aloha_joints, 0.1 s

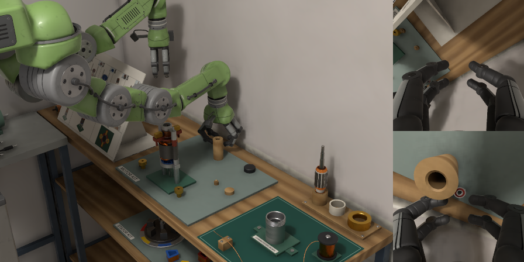R joints -18 48 7 37 150 102 46, 675 1 31, 12 7 -99, -50 86 0, 30, tips 18 -23 131, 18 23 131, -18 23 130, -18 -23 131. L joints 3 24 75 15 118 151 -11, 606 224 232, 0 -1 -100, 58 81 0, 33, tips 18 25 146, 18 -24 146, -18 -25 147, -18 24 147. Torso joints 698. Base. Camera -329 -1300 927, 51 73 -46, 81 -59 -5
[0.052, 0.423, 1.312, 0.257, 2.060, 2.628, -0.188, 0.26, 0.018, 0.025, 0.146, 0.018, -0.024, 0.146, -0.018, -0.025, 0.147, -0.018, 0.024, 0.147, -0.310, 0.845, 0.115, 0.649, 2.621, 1.776, 0.800, 0.24, 0.018, -0.023, 0.131, 0.018, 0.023, 0.131, -0.018, 0.023, 0.130, -0.018, -0.023, 0.131, 0.698, 0.000, 0.000, 0.000]

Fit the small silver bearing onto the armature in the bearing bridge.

[0.052, 0.423, 1.310, 0.258, 2.061, 2.627, -0.188, 0.26, 0.018, 0.025, 0.146, 0.018, -0.025, 0.146, -0.018, -0.024, 0.147, -0.018, 0.024, 0.146, -0.315, 0.857, 0.081, 0.631, 2.645, 1.713, 0.832, 0.24, 0.018, -0.023, 0.131, 0.018, 0.023, 0.130, -0.018, 0.023, 0.130, -0.018, -0.023, 0.131, 0.698, 0.000, 0.000, 0.000]
